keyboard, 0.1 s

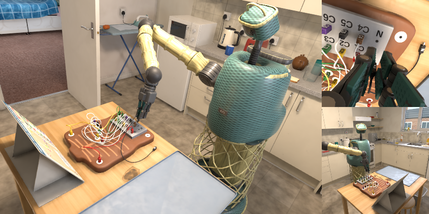R -20 694 1051, -18 96 -21, 73 -1 -68, 11. Base. Camera 846, 6 51 86, 99 -12 0

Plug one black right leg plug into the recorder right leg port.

> f1 x11
